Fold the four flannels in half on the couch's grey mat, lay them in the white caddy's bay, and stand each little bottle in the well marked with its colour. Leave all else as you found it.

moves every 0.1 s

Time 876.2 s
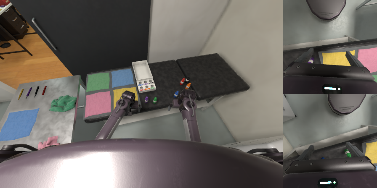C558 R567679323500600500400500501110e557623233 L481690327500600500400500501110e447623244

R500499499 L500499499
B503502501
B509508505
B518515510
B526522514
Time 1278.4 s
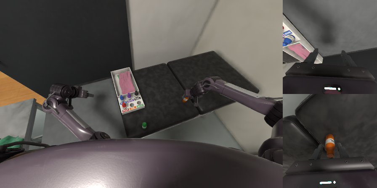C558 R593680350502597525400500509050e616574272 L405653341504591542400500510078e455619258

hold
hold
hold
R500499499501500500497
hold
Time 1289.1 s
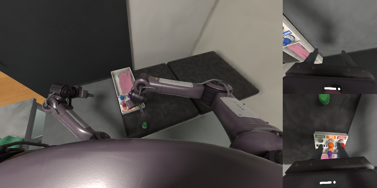C558 R490658324487597523412500452048e572583299 L405653341505591542401500510078e456619258

R524500459500500500503e524493498
R524504459e522498494
R522507462e520505490
R518511467e517508489
R515515473e514508489
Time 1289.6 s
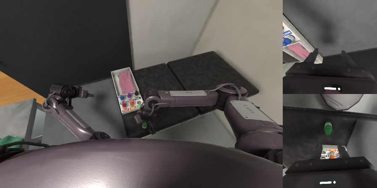C558 R502662301487597523412500452051e584583296 L405653341504591542401500510078e455619258

R512518480e512508490
R509520486e509507491
R505520491
R503520495
R502519497
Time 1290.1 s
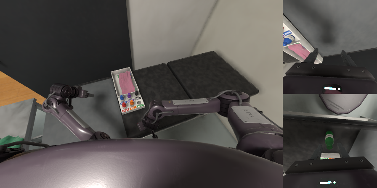C558 R506674296488597523412500452051e588587291 L405653341504591542400500510078e455619258

R501516498500500500497
R500512500
R500509499
R500506499
R500503499
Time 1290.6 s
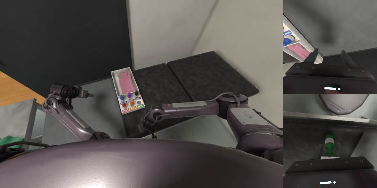C558 R506679296488597523412500452048e588589289 L405653341504591542400500510078e455619258

hold
hold
R501499499500500500497
hold
R501500499500500500497
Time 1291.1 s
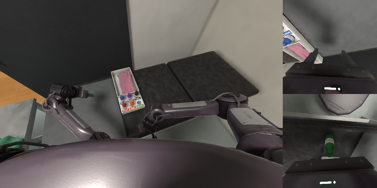C558 R506680296488597523412500452042e588589289 L405653341504591542400500510078e455619258

hold
R500499499500500500497
hold
R500499499500500500497
hold
